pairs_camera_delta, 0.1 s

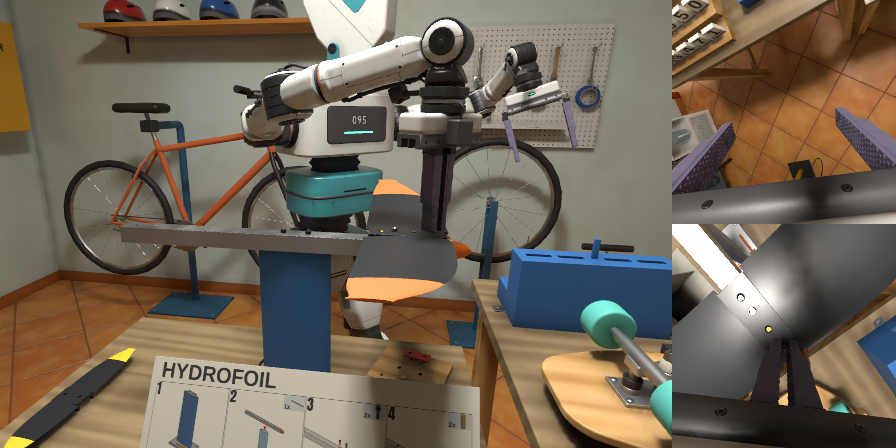R 153 -2 641, -1 96 27, 83 -14 54, 9. L 561 -197 1100, 26 97 4, -88 22 42, 128. Base. Camera 588, 1 -96 -27

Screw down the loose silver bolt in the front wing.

R: position x=+1 y=+0 z=+0 rotation rx=-0.2 ry=+28.6 rz=+8.1 grip=-9 | L: position x=+0 y=+0 z=+0 | base forward=+0 left=+0 turn_left=+0.0
